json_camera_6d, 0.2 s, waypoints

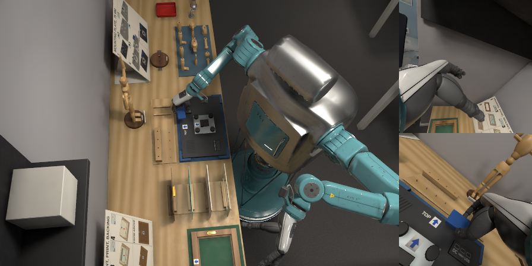R -92 -108 1736, -1 55 83, -99 11 -9, 20, tips 15 22 124, 15 70 125, 7 45 63. L 141 307 948, -87 36 35, -25 -91 32, 96, tips 15 12 123, 21 -106 124, 4 -106 125. Base. Camera 1591, 3 -44 -90
{"right": {"position": [-0.092, -0.108, 1.736], "rotation": [0.143, 0.826, -0.545, -0.990, 0.113, -0.088], "gripper": 0.020, "thumb": [0.015, 0.022, 0.124], "index": [0.015, 0.070, 0.125], "middle": [0.007, 0.045, 0.063]}, "left": {"position": [0.141, 0.307, 0.948], "rotation": [-0.433, -0.194, -0.880, -0.248, -0.913, 0.324], "gripper": 0.096, "thumb": [0.015, 0.012, 0.123], "index": [0.021, -0.106, 0.124], "middle": [0.004, -0.106, 0.125]}, "base": [0.000, 0.000, 0.000]}

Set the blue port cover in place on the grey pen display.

{"right": {"position": [-0.059, -0.145, 1.776], "rotation": [0.099, 0.832, -0.546, -0.995, 0.076, -0.064], "gripper": 0.005, "thumb": [0.017, 0.049, 0.116], "index": [0.019, 0.043, 0.117], "middle": [0.007, 0.045, 0.063]}, "left": {"position": [0.141, 0.307, 0.948], "rotation": [-0.435, -0.192, -0.880, -0.250, -0.913, 0.323], "gripper": 0.096, "thumb": [0.015, 0.012, 0.123], "index": [0.021, -0.106, 0.124], "middle": [0.004, -0.106, 0.125]}, "base": [0.000, 0.000, 0.001]}
